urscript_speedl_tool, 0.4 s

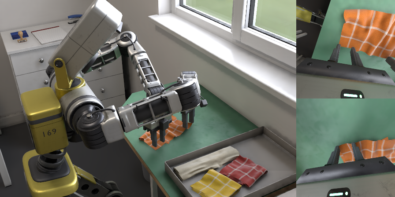R 128 843 1229, 0 100 0, -63 0 -77, 38. L -1 844 1110, 0 100 0, 72 0 69, 32. Base. Camera 875, -3 50 86, 100 5 0

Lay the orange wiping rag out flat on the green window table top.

speedl(in_tool([0.000, -0.001, 0.041, 0.00, 0.00, 0.00]), a=5) # right
rq_move(168) # right
speedl(in_tool([0.004, 0.002, 0.039, 0.00, 0.00, 0.00]), a=5) # left
rq_move(180) # left
set_base([0.000, 0.000, 0.000])
